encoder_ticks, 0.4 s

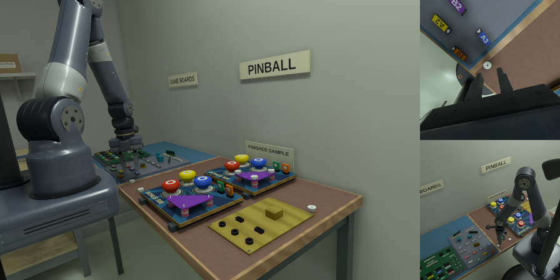R joints -39 34 122 -1 24 -23, 282 180 42, 0 -1 -100, 89 -45 1, 32. Torso joints 495. Base. Camera 12 -725 312, 56 80 -21, 80 -59 -9
1601,2431,3440,2035,2322,1787,32,495,0,0,2048

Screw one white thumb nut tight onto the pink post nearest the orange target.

1585,2473,3428,2038,2291,1653,32,495,0,0,2048
